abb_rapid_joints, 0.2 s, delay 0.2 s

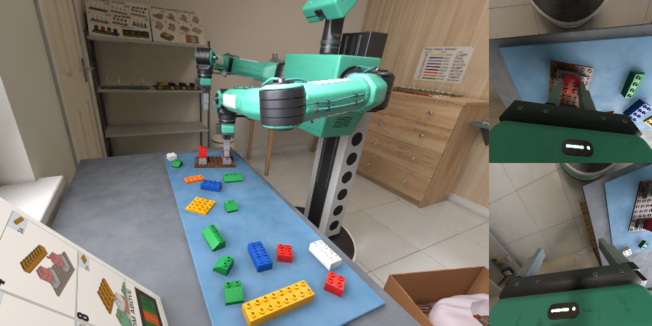R joints 100 67 -91 123 -82 96 -113, 463 -320 192, 0 -1 -100, 18 98 -1, 110. L joints 87 14 -97 108 85 -84 79, 455 -37 55, -1 1 -100, 27 96 1, 30. Torso joints 515. Base. Camera 777 787 401, -40 -82 -40, -91 42 6
T_ROB_R: MoveAbsJ [100.4,67.4,-90.6,123.5,-82.3,95.9,-113.0], vmax, fine, tool0;
T_ROB_R: g_MoveTo 110.0;
T_ROB_L: MoveAbsJ [86.7,14.3,-97.2,108.2,84.6,-84.1,78.8], vmax, fine, tool0;
T_ROB_L: g_MoveTo 30.4;
Set_torso [514.5];
Set_base [0.0,0.0,0.0];

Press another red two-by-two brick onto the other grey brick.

T_ROB_R: MoveAbsJ [100.4,67.3,-90.6,123.4,-82.3,95.9,-113.1], vmax, fine, tool0;
T_ROB_L: MoveAbsJ [86.0,14.5,-97.6,108.1,83.8,-83.5,78.5], vmax, fine, tool0;
T_ROB_L: g_MoveTo 18.4;
